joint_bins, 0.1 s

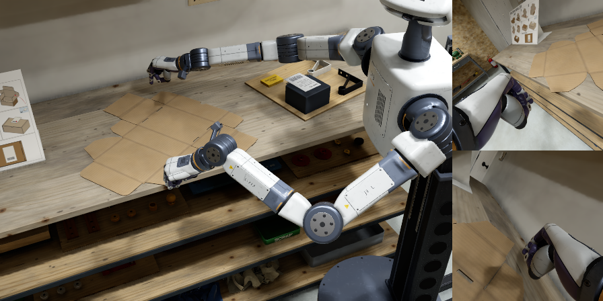R joints 56 52 -53 51 20 -23 54, 753 -605 66, 48 -22 -85, 77 -36 53, 0, tips 21 44 80, 17 48 124, 7 43 74, -10 40 66, -22 38 60. L joints 50 10 -42 80 27 -66 33, 691 -4 74, 12 -26 -96, -96 20 -17, 0, tips 21 -44 80, 17 -48 125, 6 -43 74, -10 -40 66, -22 -39 60. Torso joints 692. Base. Camera 671 1233 1121, -8 -79 -61, -99 12 -3

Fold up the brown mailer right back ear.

129 126 128 124 128 130 127 0 128 128 128 128 128 128 128 128 128 128 128 128 128 128 128 130 121 119 122 121 135 129 0 128 128 128 128 128 128 128 128 128 128 128 128 128 128 128 129 128 128 128
